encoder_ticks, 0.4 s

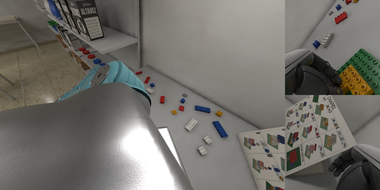R joints 90 77 -80 125 -111 61 -145, 469 -301 238, 0 0 -100, 96 29 0, 51, tips 15 14 124, 21 80 125, 4 79 125. L joints -47 17 76 90 92 -71 -70, 31 616 42, 2 1 -100, -100 -9 -2, 6, tips 15 -37 124, 24 -59 126, 7 -58 127. Torso joints 291. Base. Head 78 49. Camera 90 76 584, 14 65 -75, 98 -21 0
3069,2929,1136,3465,788,2742,399,51,15,14,124,21,80,125,4,79,125,1510,2238,2909,3071,3096,1237,1250,6,15,-37,124,24,-59,126,7,-58,127,291,0,0,2048,2934,2602

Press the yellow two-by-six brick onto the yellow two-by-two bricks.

3069,2929,1136,3465,788,2742,399,51,15,13,124,21,80,125,4,79,125,1504,2240,2909,3075,3097,1230,1262,9,15,-37,124,25,-61,126,7,-60,127,291,0,0,2048,2934,2602
